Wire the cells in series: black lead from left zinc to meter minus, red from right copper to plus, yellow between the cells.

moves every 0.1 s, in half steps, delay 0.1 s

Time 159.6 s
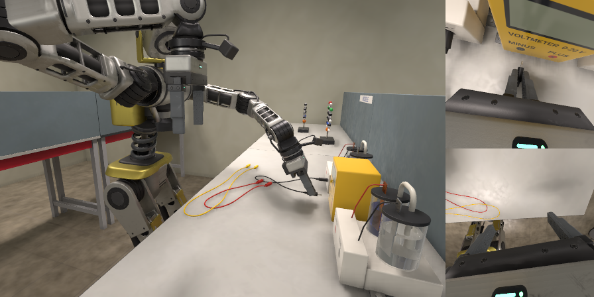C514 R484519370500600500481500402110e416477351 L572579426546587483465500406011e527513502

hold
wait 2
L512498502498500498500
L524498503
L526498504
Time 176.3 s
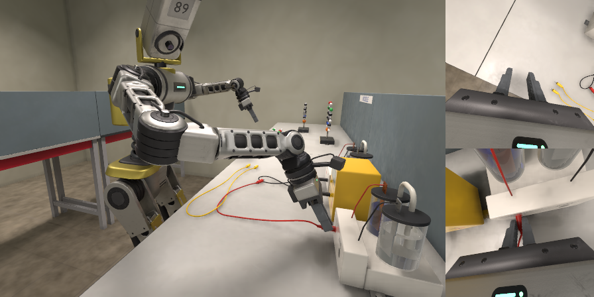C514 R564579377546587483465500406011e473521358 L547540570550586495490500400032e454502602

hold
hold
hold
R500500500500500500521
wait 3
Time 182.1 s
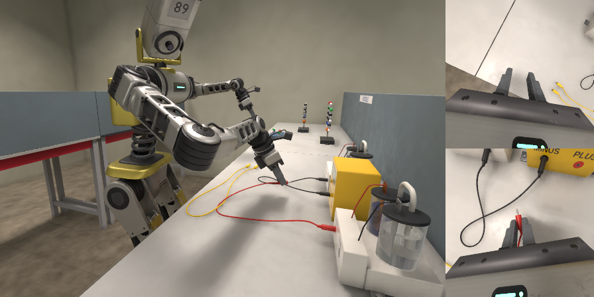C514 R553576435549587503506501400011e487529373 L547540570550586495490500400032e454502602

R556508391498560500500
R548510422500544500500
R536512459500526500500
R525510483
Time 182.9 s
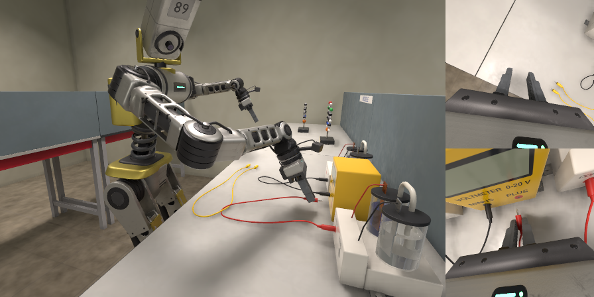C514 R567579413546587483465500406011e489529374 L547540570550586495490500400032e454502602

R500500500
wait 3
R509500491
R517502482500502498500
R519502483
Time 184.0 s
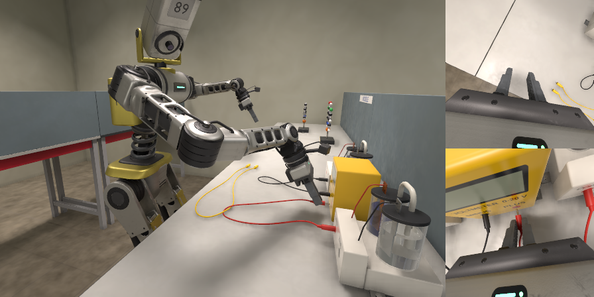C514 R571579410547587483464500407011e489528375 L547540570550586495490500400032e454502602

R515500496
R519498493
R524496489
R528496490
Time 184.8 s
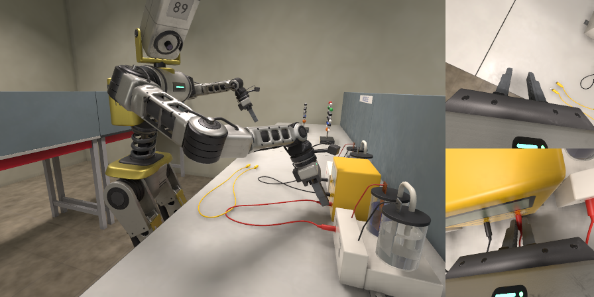C514 R575579408544588483465500406011e492527377 L546540570550586495490500400032e454502602

R507498497
R505500497
hold
hold
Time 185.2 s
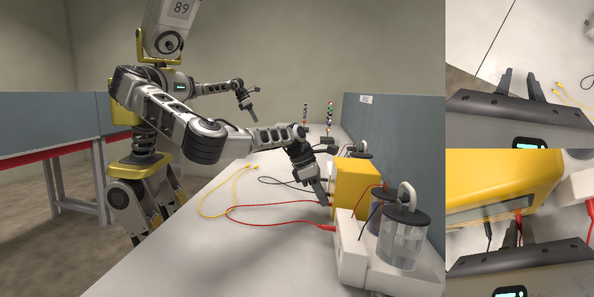C514 R575579408546587483465500406011e491527376 L547540570550586495490500400032e454502602

R506498499498500498500
hold
R500500500500500500500
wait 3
R500500500500500500521
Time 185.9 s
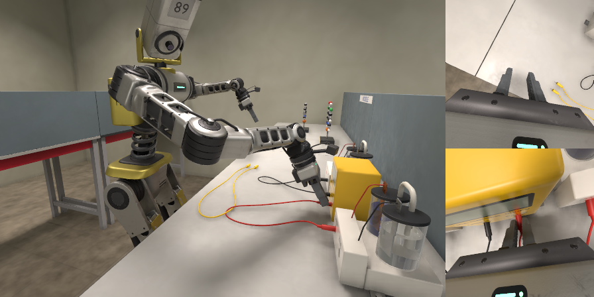C514 R575579408546587483465500406011e491527376 L547540570550586495490500400032e454502602

hold
hold
hold
hold
R491486505498500498500
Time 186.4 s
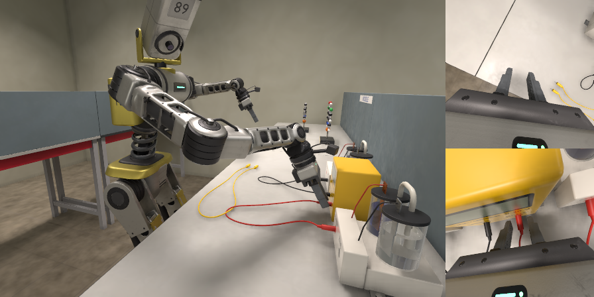C514 R575579408546587483465500406032e491527376 L547540570550586495490500400032e454502602

R480466511498498498500
R464456539500484498500
R449456571500468500500
R445472601498456500500
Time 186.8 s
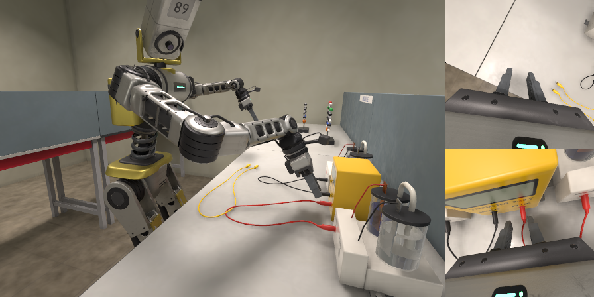C514 R569573414548586487472500404032e490525374 L547540570550586495490500400032e454502602

R450492618498452500500
R453504629500452502500
R455506629500452502500
R455504627500452500500e524514544
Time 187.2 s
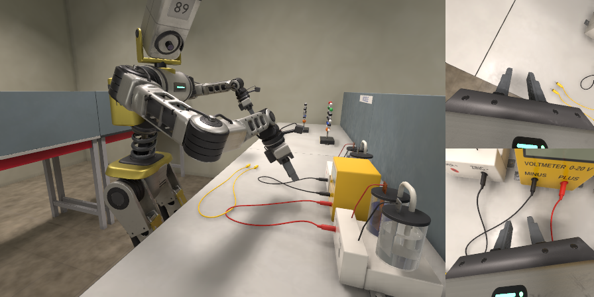C514 R559570440550587503507499400032e492526376 L547540570550586495490500400032e454502602

R453504627500452500500e525516550
R451506626500452500500
R453504627500452500500
R453504627500452500500
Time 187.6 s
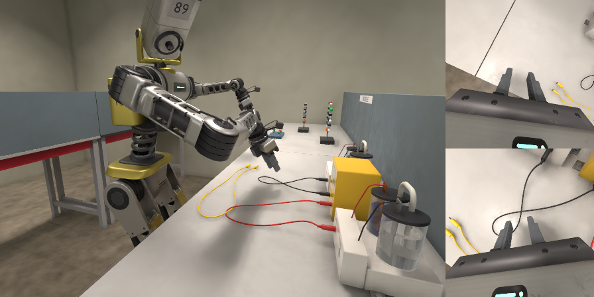C514 R548572467546586520542499409032e497528387 L547540570550586495490500400032e454502602

R451506626500452502500
R451504626500452502500e521506576
R449504624502452500500
R453506616502454500500
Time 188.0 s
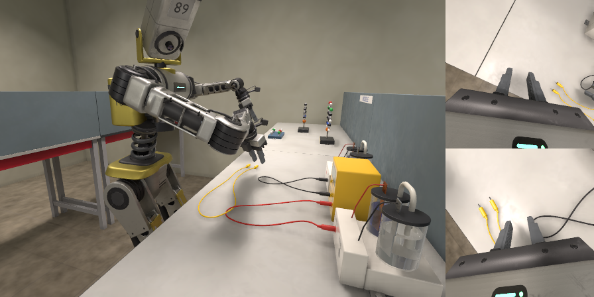C514 R538572494536587535571499430032e503529403 L547540570550586495490500400032e454502602

R457510603500458500500
R469516574500470500500
R481522544500482500500
R493518519500492500500
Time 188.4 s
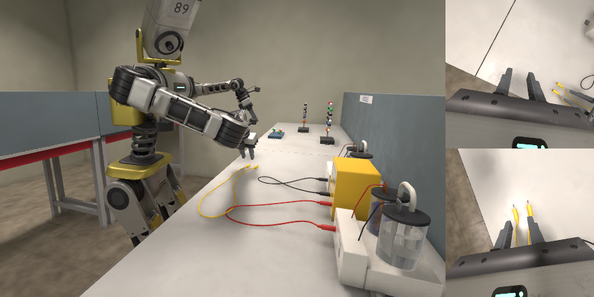C514 R530575514525587543587499451032e505528418 L547540570550586495490500400032e454502602

R497514506502496500500
R500508500
R500506498
hold
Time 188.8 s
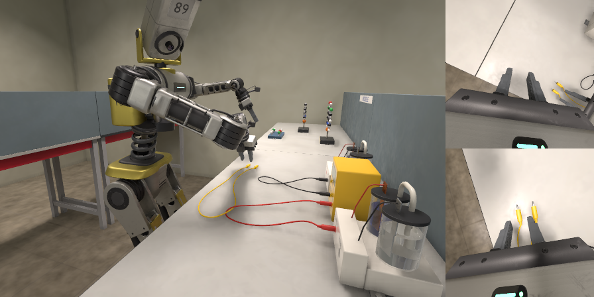C514 R530578515524587544589499454032e505530420 L547540570550586495490500400032e454502602

hold
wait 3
R506512511
R511524522500502502500
R509530524
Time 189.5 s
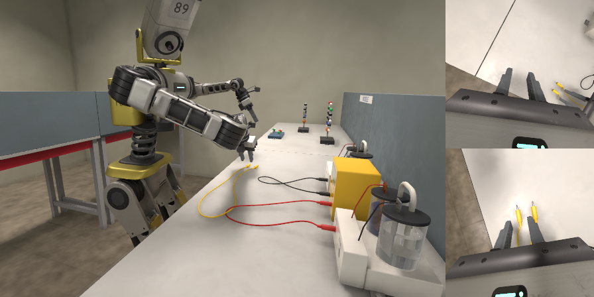C514 R530579516524586544589499454032e505530421 L547540570550586495490500400032e454502602

R504530515
R501524506e491516509
R502516500
R500508500
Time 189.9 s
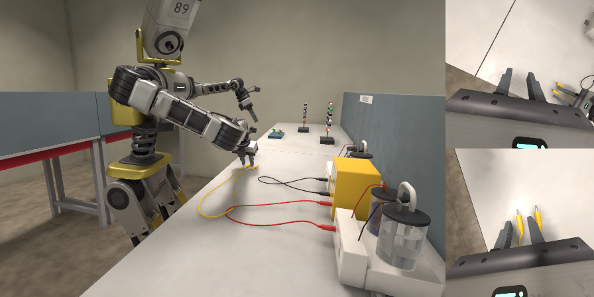C514 R531585519523587544588500453032e503533425 L547540570550586495490500400032e454502602

hold
hold
R500500500500500500468
hold
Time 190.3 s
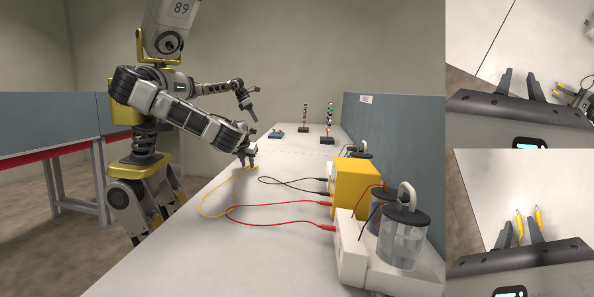C514 R531586519523587544588500453032e503533425 L547540570550586495490500400032e454502602

hold
hold
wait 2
R501476496500504500500
R502452488500508500500
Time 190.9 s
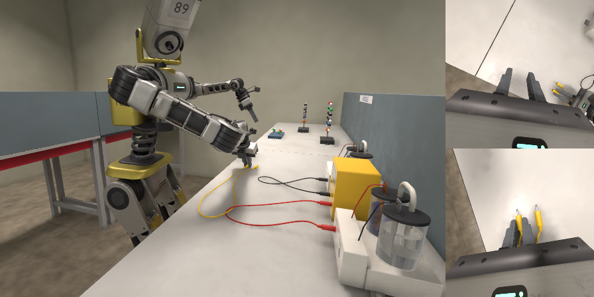C514 R531586519523587544588500453010e503533425 L547540570550586495490500400032e454502602

R505446450500518500500
R509456410500528500500
R511474382500532500500e492502402
R511492370500534500500e479508394
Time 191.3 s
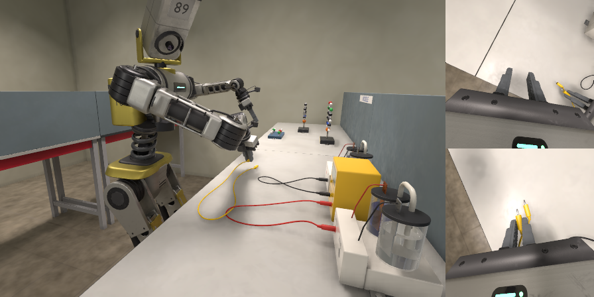C514 R532576509529587541582500442010e505530416 L547540570550586495490500400032e454502602

R512502364500536502500e469508392
R512504362500536502500
R512504364500534500500
R510502364498534500500
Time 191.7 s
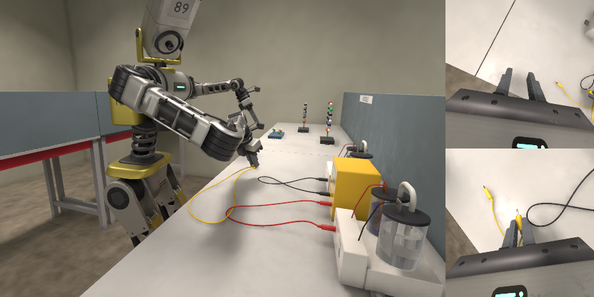C514 R535575481538587532564500423010e499531393 L547540570550586495490500400032e454502602

R510502364498534500500
R510502364500534500500
R510502364500534500500
R510502366500534502500
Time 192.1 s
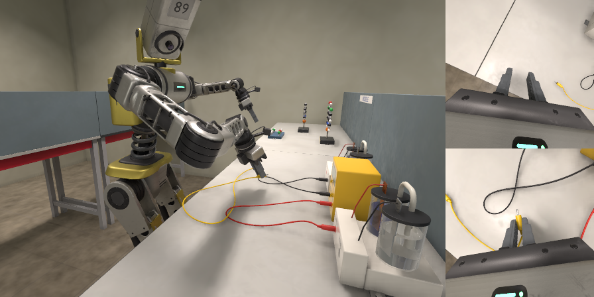C514 R537575455545587523546500411010e487528372 L547540570550586495490500400032e454502602

R510500366500534502500
R510500366500534500500
R510502364498536500500
R510502364498536500500
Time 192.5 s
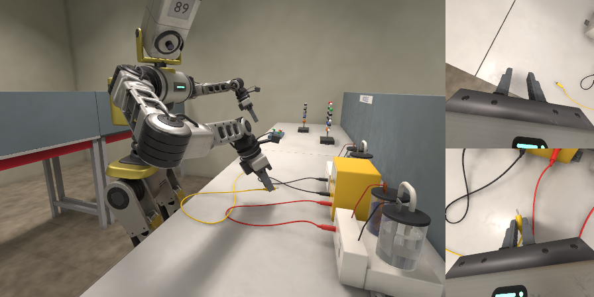C514 R539576422549587510519501402010e472522358 L547540570550586495490500400032e454502602

R508500364500534500500
R508500364500534500500
R508502366500534500500
R509502368498534500500
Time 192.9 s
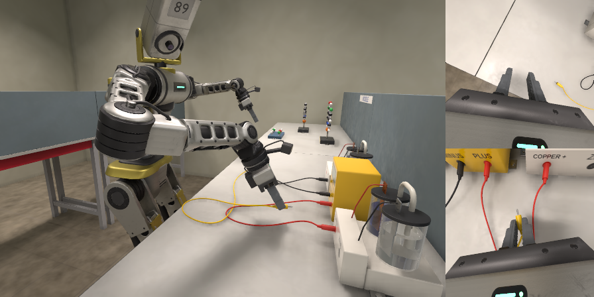C514 R541576393549587496492500400010e458516350 L547540570550586495490500400032e454502602

R512504376498532500500
R518506391500528500500
R523510427500518500500
R524512461500510500500
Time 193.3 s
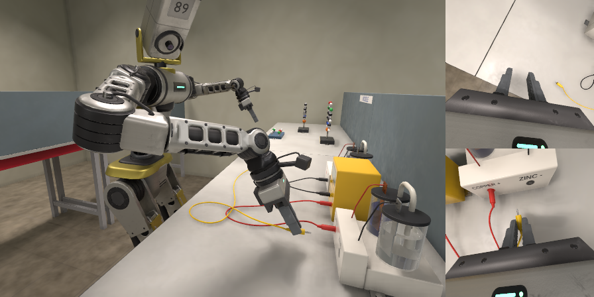C514 R543577367547587485469500405010e452513348 L547540570550586495490500400032e454502602

R520508485
R513504494
R508504499
R504502499
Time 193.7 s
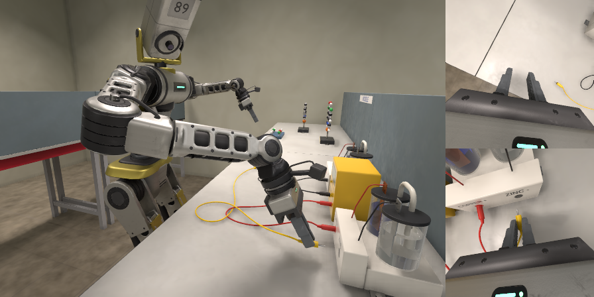C514 R547579361546587483465500406010e455515349 L547540570550586495490500400032e454502602

hold
R500500500
hold
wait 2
R507500491
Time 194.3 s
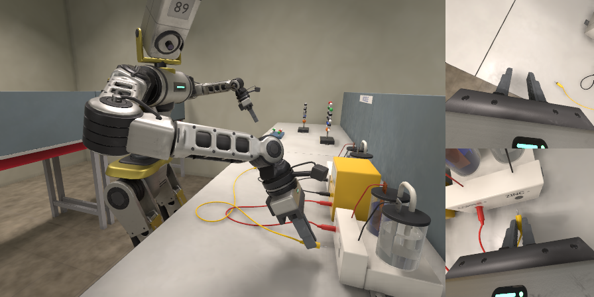C514 R548579361546587483465500406010e455515349 L547540570550586495490500400032e454502602

R516502484
R518500485
R516500488
R512500490
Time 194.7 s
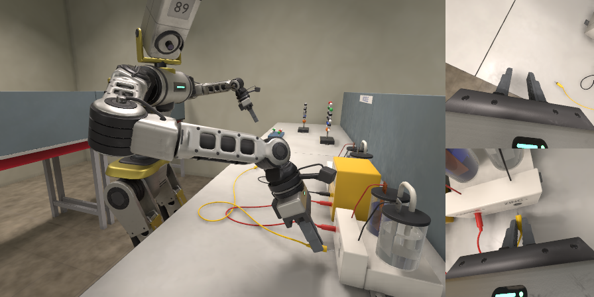C514 R551579358546587483465500406010e457515349 L547540570550586495490500400032e454502602

R511500494
R513500494
R515500494
R519498495
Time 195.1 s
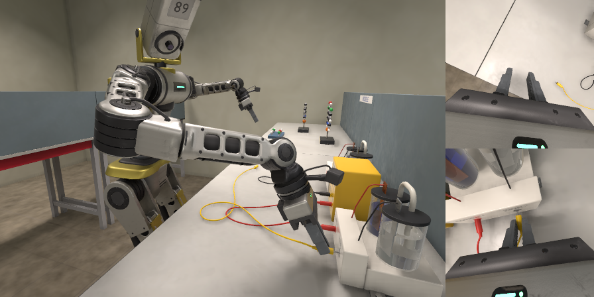C514 R553579356546587483465500406010e459516350 L547540570550586495490500400032e454502602

R524498491498500498500
R528496490
R532494489
hold
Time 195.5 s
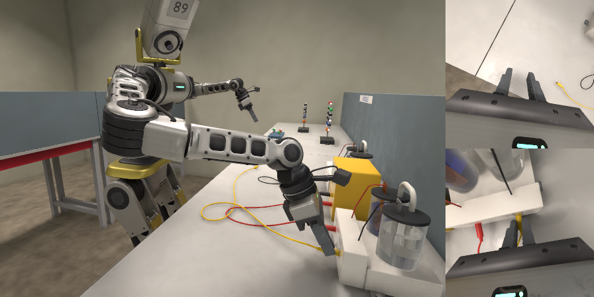C514 R556579356545588483465500406010e462516351 L547540570550586495490500400032e454502602

hold
R515496494
R504498499
R504500499
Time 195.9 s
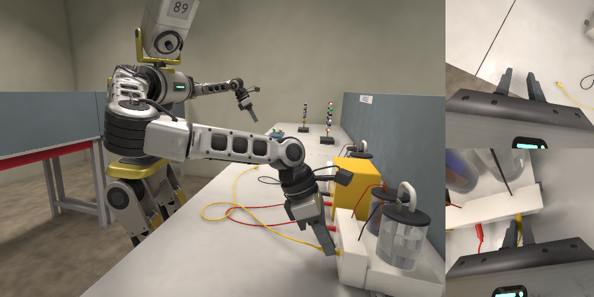C514 R556579356545588483465499406010e462516351 L547540570550586495490500400032e454502602

hold
hold
hold
R500502500500500500500
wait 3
R500502500500500500521 L499510482500490500500
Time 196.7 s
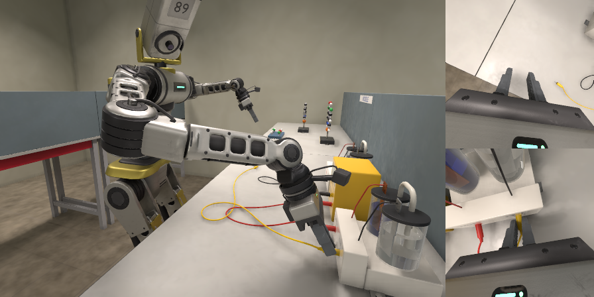C514 R556579356546587482465499406010e461516351 L547540570550586495490500400032e454502602

R498498500 L496522459500478500500
R487480504500500498500 L494538432500464500500
R473458506500502498500 L490548416500452500500
R447438504500508500500 L486552405500446500500
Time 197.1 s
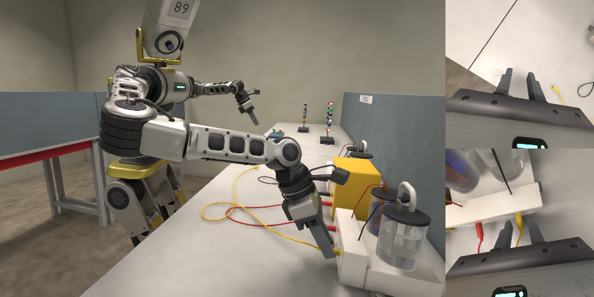C514 R555578356547587482465500406031e460516350 L546545562550586503506500400032e460500603

R423426499500512500500 L486554401498444500500
R405424488500514500500 L487556399498442500500
R394426478502516500500 L485556397498442500500e678504405
R389428472502518500500 L483556394500442500500
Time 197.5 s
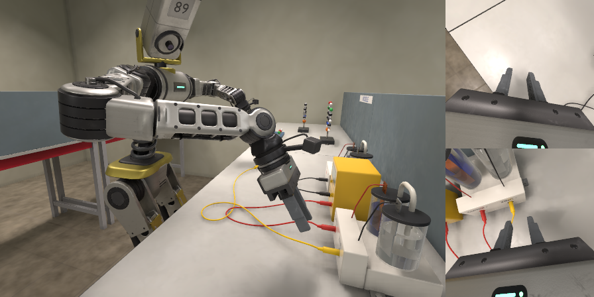C514 R539563356546586479458500409031e446507346 L543557541545586522544500410032e492498595

R387430471500518502500 L483554396500442500500
R391432472500516502500 L482556404498446500500
R399436475502516500500 L486554417498452500500e567538391
R420448480502512500500 L490546444498466500500e540520421
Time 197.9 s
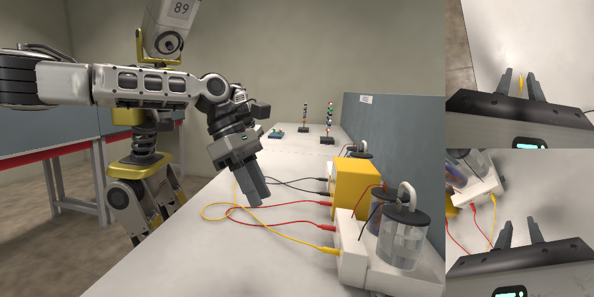C514 R516548350543586473447500415031e423496346 L540569519532586539577500436032e521505568

R443466486500506502500 L494534469498480500500e519512454
R471482494 L498522488e506506485
R490494497500502500500 L499514496
R500500500 L500508498
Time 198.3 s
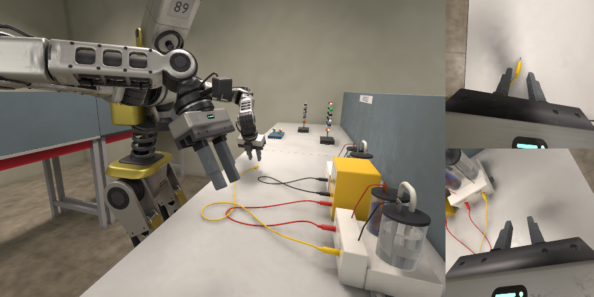C514 R503540347541587471442500418031e410489350 L538576511525586544587500451032e527508556

L500506498
L500502500
hold
L500500500500498500500
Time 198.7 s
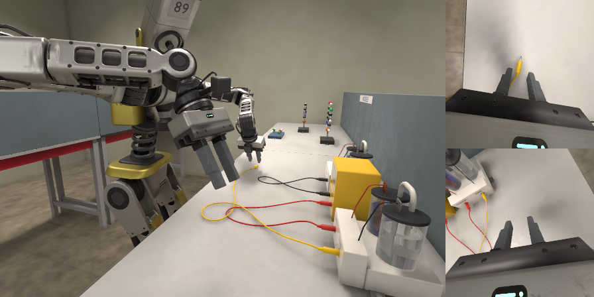C514 R503540347541587471442500419031e410489350 L538578511525587544587500451032e527509556

hold
hold
hold
L506512511
